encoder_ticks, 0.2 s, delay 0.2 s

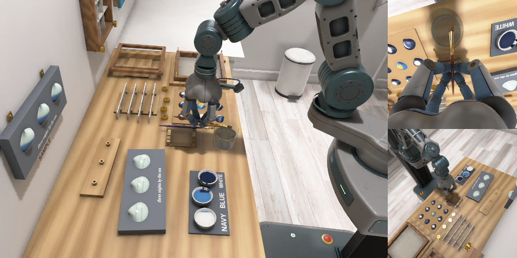R joints 34 -31 19 113 0 48 -40, 553 -113 93, 0 0 -100, 80 59 0, 13, tips 0 -15 157, 15 0 157, 0 17 157, -15 0 157. Torso joints 574. Base. Camera 563 620 670, 1 -77 -64, -99 -7 8
2436,1696,2269,3334,2050,2591,1596,13,0,-15,157,15,0,157,0,17,157,-15,0,157,574,0,0,2048

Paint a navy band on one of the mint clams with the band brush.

2393,1667,2243,3370,2050,2539,1656,0,0,-8,153,3,-1,151,0,6,152,-3,-1,151,574,0,0,2048
